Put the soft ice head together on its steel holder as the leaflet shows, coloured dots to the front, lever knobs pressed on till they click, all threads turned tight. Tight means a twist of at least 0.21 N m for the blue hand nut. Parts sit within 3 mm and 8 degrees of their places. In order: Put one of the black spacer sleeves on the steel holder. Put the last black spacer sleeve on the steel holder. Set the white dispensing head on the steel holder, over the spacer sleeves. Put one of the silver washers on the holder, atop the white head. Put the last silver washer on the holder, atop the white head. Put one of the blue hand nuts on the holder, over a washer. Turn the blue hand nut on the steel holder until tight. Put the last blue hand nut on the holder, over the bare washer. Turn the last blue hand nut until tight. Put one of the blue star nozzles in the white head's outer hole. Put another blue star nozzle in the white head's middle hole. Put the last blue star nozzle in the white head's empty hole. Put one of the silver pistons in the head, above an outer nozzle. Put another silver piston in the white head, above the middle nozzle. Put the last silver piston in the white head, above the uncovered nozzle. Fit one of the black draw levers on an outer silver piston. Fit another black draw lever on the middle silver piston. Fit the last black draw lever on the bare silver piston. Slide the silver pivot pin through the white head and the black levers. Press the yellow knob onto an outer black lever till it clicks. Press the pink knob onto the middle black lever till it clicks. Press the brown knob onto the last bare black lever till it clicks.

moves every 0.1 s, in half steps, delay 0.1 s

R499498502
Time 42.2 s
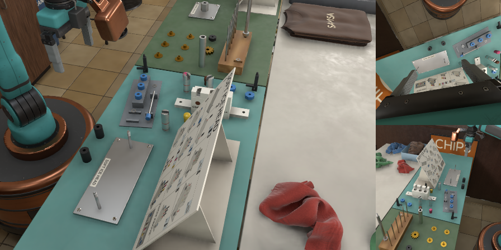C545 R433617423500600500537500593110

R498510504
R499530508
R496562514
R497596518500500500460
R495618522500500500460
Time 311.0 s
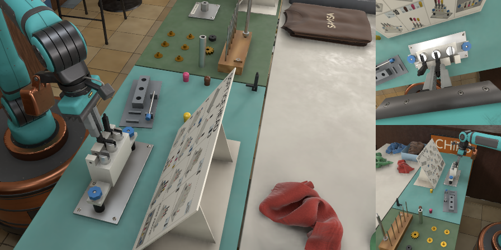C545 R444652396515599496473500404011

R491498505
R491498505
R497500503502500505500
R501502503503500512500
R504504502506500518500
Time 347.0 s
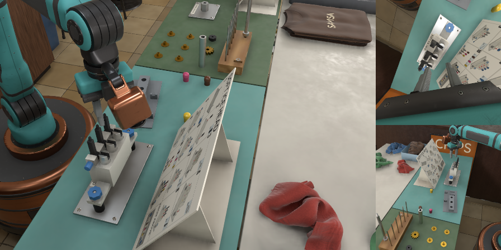C545 R456641396499600495584504553038

R555528576506412502500
R555532576504412502500
R556532574504412502500
R556534574504412500500
R556534574504412500500
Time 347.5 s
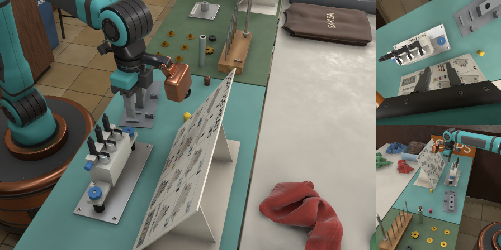C545 R468648411499600497534503594038

R556534574504412500500
R556534574503412499500
R556536574503412499500
R556542574502412501500
R556550574502412501500
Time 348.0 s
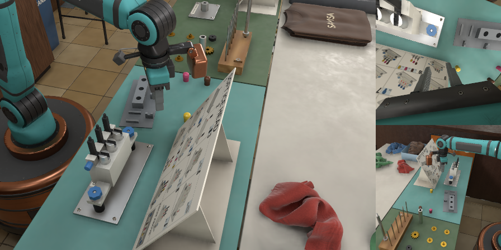C545 R480655426500600499470501595038

R556558572502412501500
R555562571503412499500
R555564571503412499500
R553564570503416499500
R544566560502430501500
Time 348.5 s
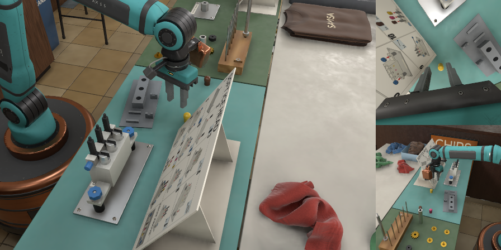C545 R493668441500600500418500557038

R535564545500446500500
R520554530501466498500
R510540517501480498500
R503522508
hold
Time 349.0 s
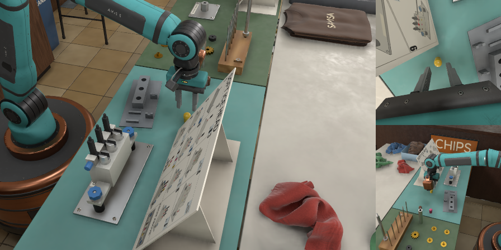C545 R499680449500600500404500528038

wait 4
R498498499
hold
R496500498
hold
R498498499
hold
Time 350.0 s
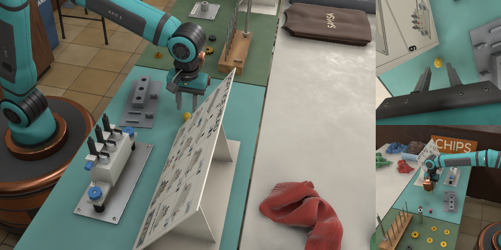C545 R499682449500600500404500527038

hold
R497512501
R497528501
R497542501
R500544500
R500536500
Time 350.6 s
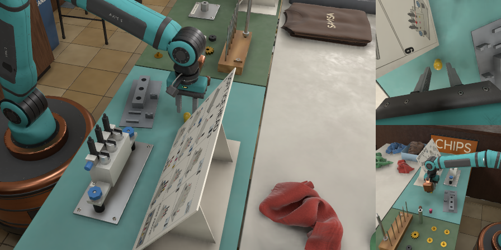C545 R499686449500600500404500527038

R497526501
hold
hold
hold
hold
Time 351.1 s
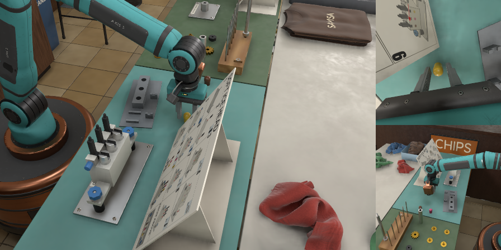C545 R499691449500600500404500527038

R498498499500500500462
hold
hold
hold
R499498502
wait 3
R497476501
R496452498
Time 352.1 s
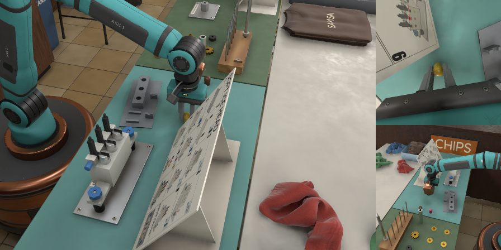C545 R499691449500600500404500527022

R491418492500506500500
R482400481500514500500
R462400458500530500500
R442412436500544500500
R428424419500556500500
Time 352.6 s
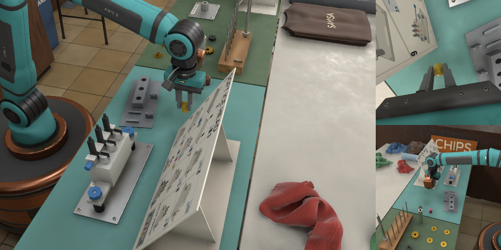C545 R496676446500600500406500534022

R422428412500562500500
R419430409499564502500
R418428411499564502500
R418428411499564502500
R418430411500564500500
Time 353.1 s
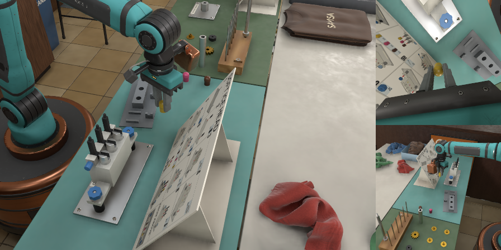C545 R480661428500600501430499571022

R418430411500564500500
R418430411500566500500
R418430411499566502500
R419432409499566502500
R415440407499566502500
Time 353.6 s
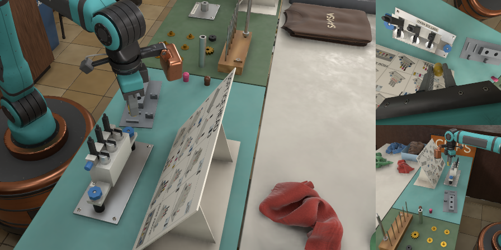C545 R463646409501600502471499596022

R415452407500566500500
R421474414502560501500
R434496426501552503500
R453514447499538502500
R471520470499524502500
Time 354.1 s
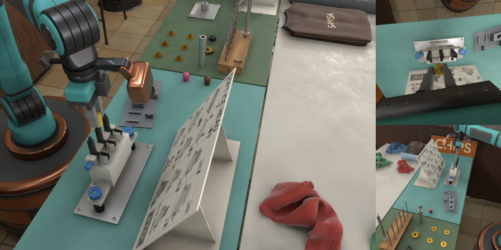C545 R446638390501600503517497599022

R485516489
hold
hold
hold
hold
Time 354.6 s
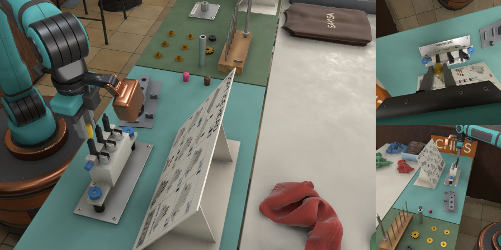C545 R442641386501600502527498596022

hold
hold
R500498504
hold
hold
R498496504
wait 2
R499498502
R499500502498500499500
R499502502
R498504504
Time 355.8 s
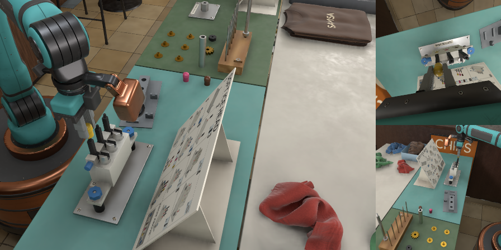C545 R443642386501600502527498596022

R498504504
R499504502
R499504502
R499506502
R499498502
hold
